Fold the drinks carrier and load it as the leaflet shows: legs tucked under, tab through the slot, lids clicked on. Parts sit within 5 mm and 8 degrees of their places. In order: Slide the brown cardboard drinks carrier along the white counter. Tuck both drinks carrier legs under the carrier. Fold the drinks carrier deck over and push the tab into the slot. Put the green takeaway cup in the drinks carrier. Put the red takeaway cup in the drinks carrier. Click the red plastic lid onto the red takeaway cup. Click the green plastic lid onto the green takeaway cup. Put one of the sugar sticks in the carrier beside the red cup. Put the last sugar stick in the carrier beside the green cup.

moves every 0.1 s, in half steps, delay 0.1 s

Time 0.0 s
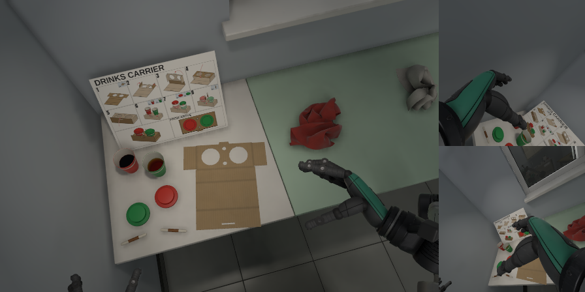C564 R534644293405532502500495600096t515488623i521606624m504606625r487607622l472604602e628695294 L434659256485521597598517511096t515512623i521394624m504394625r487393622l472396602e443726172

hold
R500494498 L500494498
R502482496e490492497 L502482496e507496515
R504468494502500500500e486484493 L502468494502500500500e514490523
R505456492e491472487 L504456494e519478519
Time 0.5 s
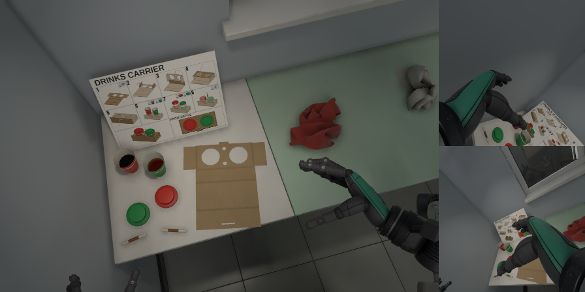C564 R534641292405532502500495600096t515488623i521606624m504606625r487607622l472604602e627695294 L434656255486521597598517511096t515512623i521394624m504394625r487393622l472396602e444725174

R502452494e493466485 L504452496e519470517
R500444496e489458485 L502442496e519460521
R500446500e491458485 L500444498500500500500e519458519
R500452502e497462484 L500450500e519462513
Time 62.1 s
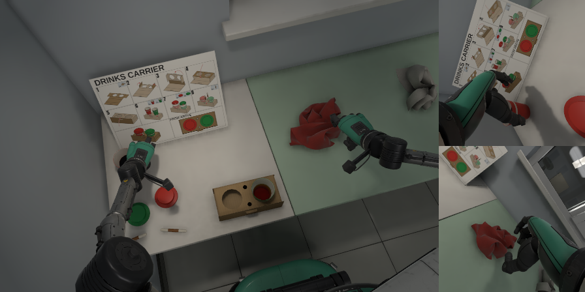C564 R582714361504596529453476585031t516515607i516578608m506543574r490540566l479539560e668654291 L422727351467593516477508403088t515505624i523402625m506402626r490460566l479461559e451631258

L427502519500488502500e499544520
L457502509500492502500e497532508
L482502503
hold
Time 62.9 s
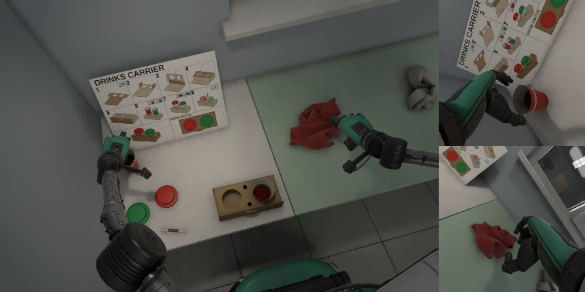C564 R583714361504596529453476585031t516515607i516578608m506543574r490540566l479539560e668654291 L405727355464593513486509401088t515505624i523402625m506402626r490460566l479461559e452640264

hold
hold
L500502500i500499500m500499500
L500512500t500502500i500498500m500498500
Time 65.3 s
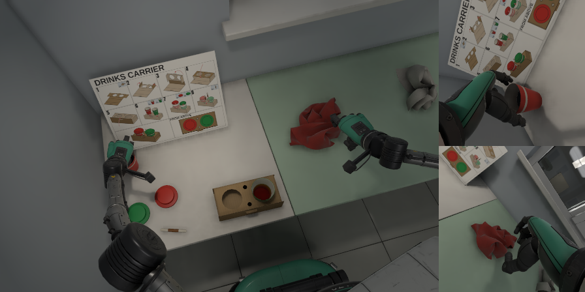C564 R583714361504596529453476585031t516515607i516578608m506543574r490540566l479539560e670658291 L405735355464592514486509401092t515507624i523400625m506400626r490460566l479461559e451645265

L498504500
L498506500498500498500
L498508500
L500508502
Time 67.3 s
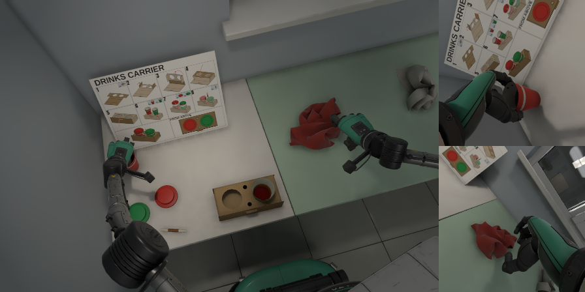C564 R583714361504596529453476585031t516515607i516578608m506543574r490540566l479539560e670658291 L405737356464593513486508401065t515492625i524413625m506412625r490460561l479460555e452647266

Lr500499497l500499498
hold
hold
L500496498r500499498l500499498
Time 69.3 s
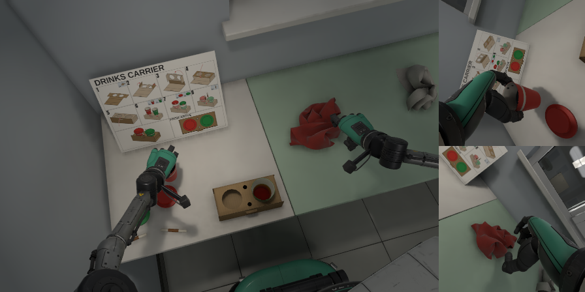C564 R583714361504596529453476585031t516515607i516578608m506543574r490540566l479539560e670658291 L446720339470592523457509410065t515493625i524413626m506412625r490457556l478458551e447623242

L587498464500518498500
L587500464500520498500
L585498466498520500500
L585498466498518500500e504492498
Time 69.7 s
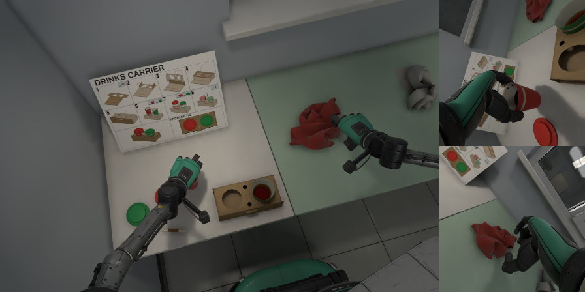C564 R583714361504596529453476585031t516515607i516578608m506543574r490540566l479539560e670658291 L464720331473592528445509417065t515493625i524413626m506412625r490457556l478458551e445623237

L585498464500518500500e502496498
R500500500 L585498464500518498500
L583498466500518498500t499488499i499505500
L572498471500516500500
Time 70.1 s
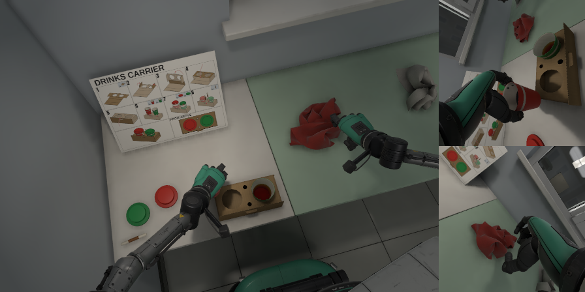C564 R583714361504596529453476585031t516515607i516578608m506543574r490540566l479539560e669658291 L482720324477592531435508425065t515493625i524413626m506412625r490457556l478458551e445622236

L560498474500514500500
L543500481500510498500
L527500488500506498500
L512498495500504500500
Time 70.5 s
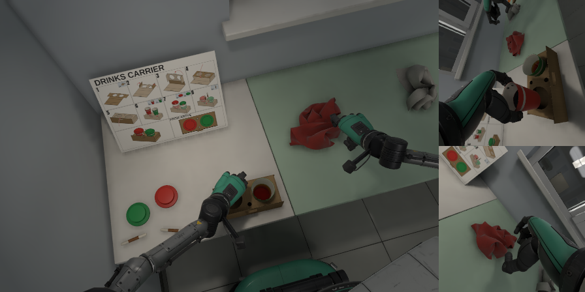C564 R583714361504596529453476585031t516515607i516578608m506543574r490540566l479539560e669658291 L495720319480592533427508432065t514493624i524413625m506412625r490457556l478458551e446622238

L504498498
hold
hold
hold
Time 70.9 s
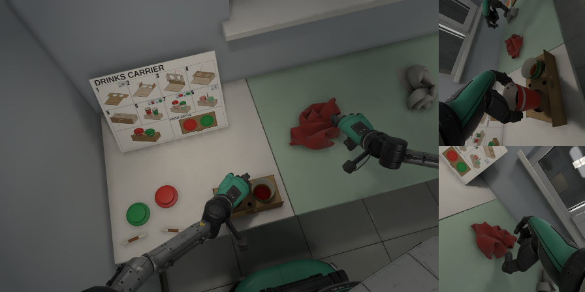C564 R583714361504596529453476585031t516515607i516578608m506543574r490540566l479539560e669658291 L497720318480592533426508433065t514493624i524413625m506412625r490457556l478458551e446622238

hold
hold
hold
hold
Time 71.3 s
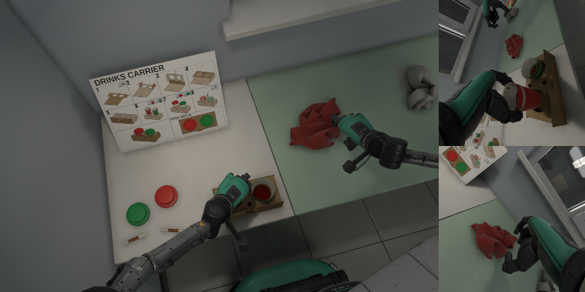C564 R583714361504596529453476585031t516515607i516578608m506543574r490540566l479539560e669658291 L497720318480592533426508433065t514492624i524413625m506412625r490457556l478458551e446622238

Lt502488500i499506500
hold
hold
hold
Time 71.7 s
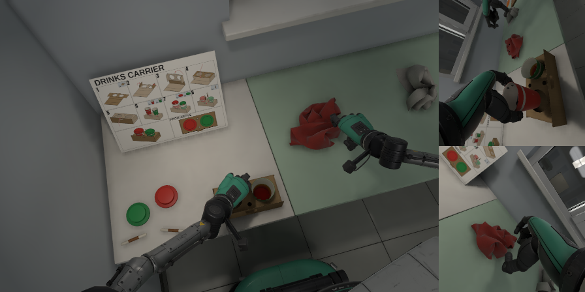C564 R583714361504596529453476585031t516515607i516578608m506543574r490540566l479539560e669658291 L497720318480592533426508433065t515493624i524413625m506413625r490457556l478458551e446622238

hold
hold
hold
Lt499488499
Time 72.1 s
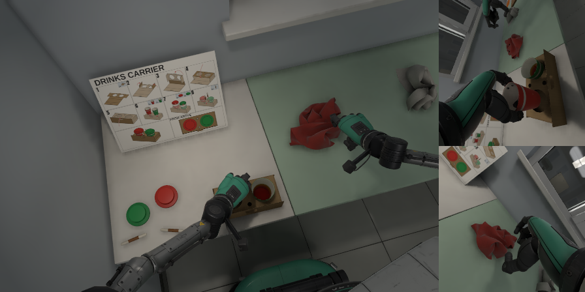C564 R583714361504596529453476585031t516515607i516578608m506543574r490540566l479539560e669658291 L497720318480592533426508433065t516493625i524413625m506413625r490457556l478458551e446622238

hold
hold
hold
hold
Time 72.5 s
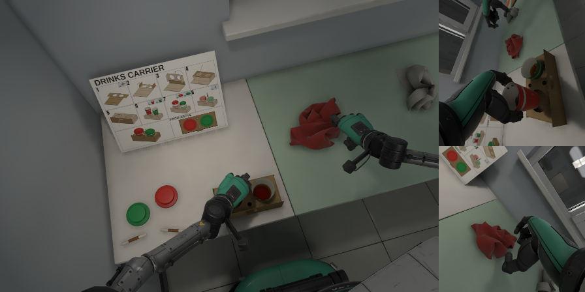C564 R583714361504596529453476585031t516515607i516578608m506543574r490540566l479539560e669658291 L497720318480592533426508433065t515493624i524413625m506413625r490457556l478458551e446622238

hold
hold
hold
hold
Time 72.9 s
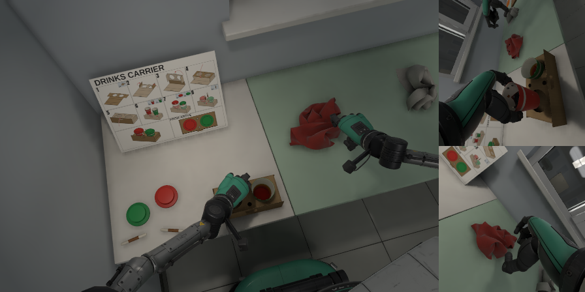C564 R583714361504596529453476585031t516515607i516578608m506543574r490540566l479539560e669658291 L497720318480592533426508433065t515493624i524413625m506413625r490457556l478458551e446622238

hold
hold
hold
hold
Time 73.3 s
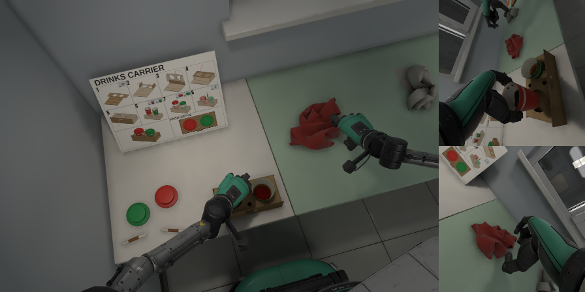C564 R583714361504596529453476585031t516515607i516578608m506543574r490540566l479539560e669658291 L497720318480592533426508433065t515493624i524413625m506413625r490457556l478458551e446622238

hold
hold
hold
hold
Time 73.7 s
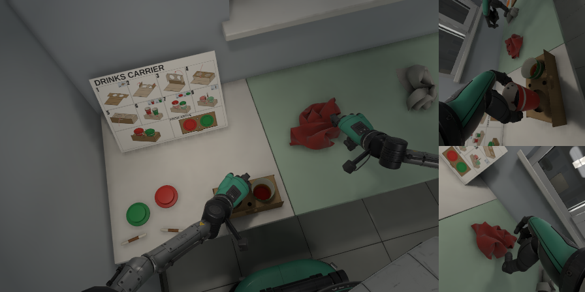C564 R583714361504596529453476585031t516515607i516578608m506543574r490540566l479539560e669658291 L497720318480592533426508433065t514492624i524413625m506413625r490457556l478458551e446622238

hold
hold
hold
hold
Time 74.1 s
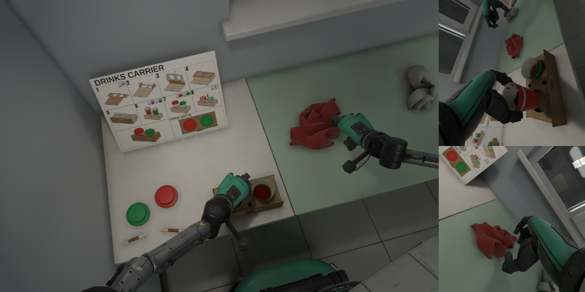C564 R583714361504596529453476585031t516515607i516578608m506543574r490540566l479539560e669658291 L497720318480592533426508433065t514492624i524413625m506413625r490457556l478458551e446622238

hold
hold
hold
hold
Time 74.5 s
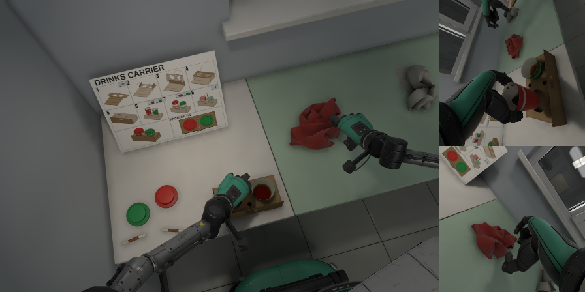C564 R583714361504596529453476585031t516515607i516578608m506543574r490540566l479539560e669658291 L497720318480592533426508433065t514492624i524413625m506413625r490457556l478458551e446622238

hold
hold
hold
hold
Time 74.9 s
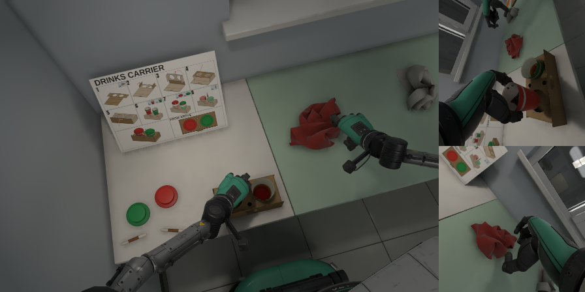C564 R583714361504596529453476585031t516515607i516578608m506543574r490540566l479539560e669658291 L497720318480592533426508433065t514492624i524413625m506413625r490457556l478458551e446622238

hold
hold
L500504498
L500512498
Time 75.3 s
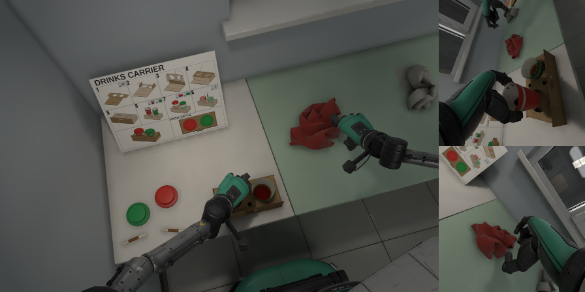C564 R583714361504596529453476585031t516515607i516578608m506543574r490540566l479539560e669658291 L497720318480592533426508433065t514492624i524413625m506413625r490457556l478458551e446622238

L498524498t501488500m500506499
L498534498500500498500
L498542498
L498544498
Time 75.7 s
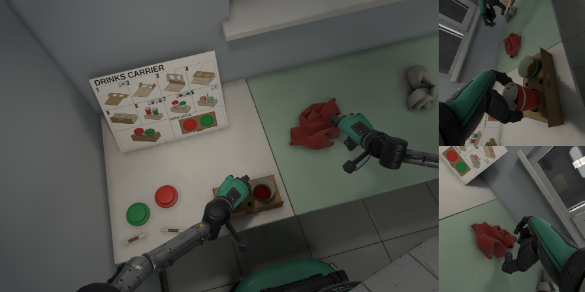C564 R583714361504596529453476585031t516515607i516578608m506543574r490540566l479539560e669658291 L497725318481592533426509433065t515493624i524413625m506413625r490457556l478458551e443628239

L500542498
L500538500
L500532498
L500522498
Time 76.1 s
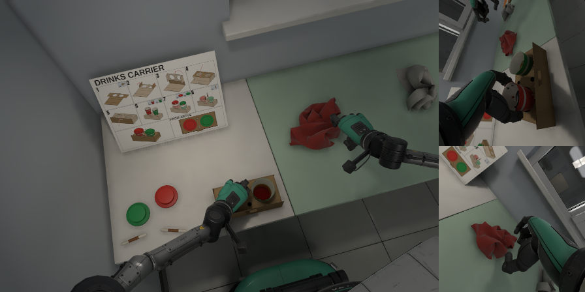C564 R583714361504596529453476585031t516515607i516578608m506543574r490540566l479539560e669658291 L497734318481593533426509433065t515493624i524413625m506413625r490457556l478458551e440637242

L500512500
L500506500
L502504498
hold
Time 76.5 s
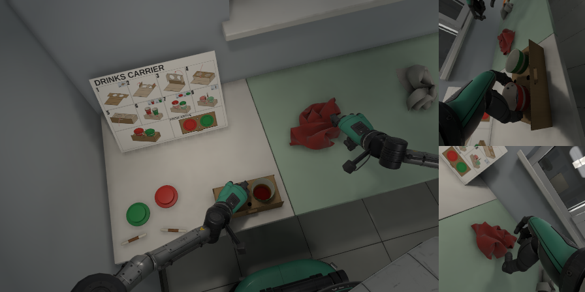C564 R583714361504596529453476585031t516515607i516578608m506543574r490540566l479539560e669658291 L497737318481592533426509433065t514492624i523413625m506413625r490457556l478458551e439640243

hold
hold
Lt504488500
L500502498
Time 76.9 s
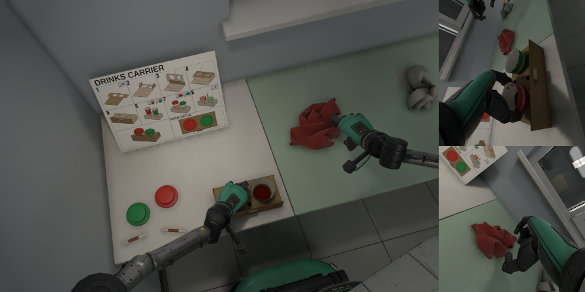C564 R583714361504596529453476585031t516515607i516578608m506543574r490540566l479539560e669658291 L497737318481592533426509433065t513492624i523413625m506412625r490457556l478458551e439640243

hold
L500498500
hold
hold
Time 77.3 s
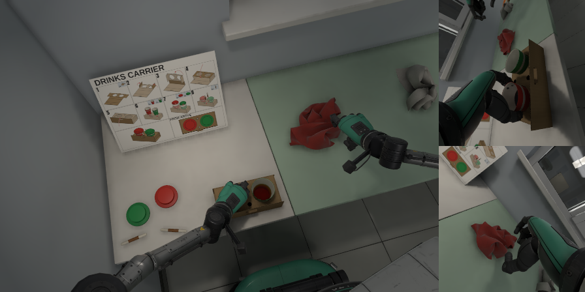C564 R583714361504596529453476585031t516515607i516578608m506543574r490540566l479539560e669658291 L497737318481592533426509433065t514492624i523413625m506413625r490457556l478458551e439640243

hold
L500498500
hold
hold
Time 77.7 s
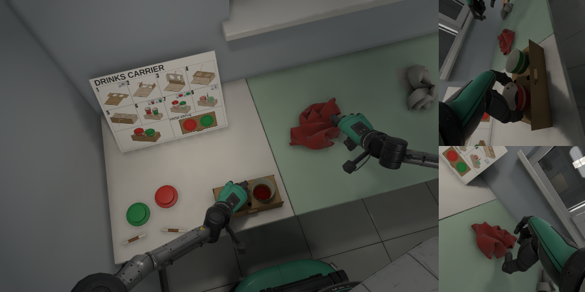C564 R583714361504596529453476585031t516515607i516578608m506543574r490540566l479539560e669658291 L497737318481592533426509433065t515493624i523413625m506413625r490457556l478458551e439640243

Lt500488499
hold
L500500500t500493500i500503500m500503499
Lt500499500i500501500m500501500
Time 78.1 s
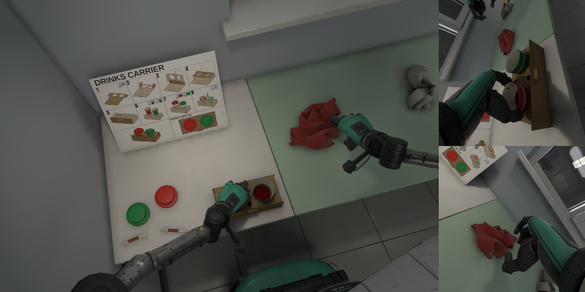C564 R583714361504596529453476585031t516515607i516578608m506543574r490540566l479539560e669658291 L497737318481593533426509433065t516493624i523413625m506413625r490457556l478458551e439640243

Lt500501500i500499500m500499500
Lt500502500i500498500m500498500
Lt500502500i500498500m500498500
Lt500502500i500497500m500497500
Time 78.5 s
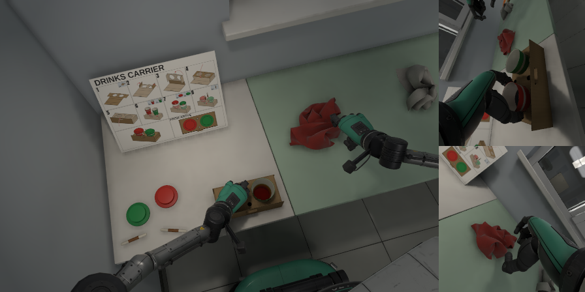C564 R583714361504596529453476585031t516515607i516578608m506543574r490540566l479539560e669658291 L497737318481592533426509433068t516495624i524412625m506411625r490457556l478458551e439640243

Lt500508500i500493500m500493500r500501502l500501501
Lt500509500i500492500m500492500r500502506l501502505
Li500494500r500501504l500501504
Lr500503504l501502504
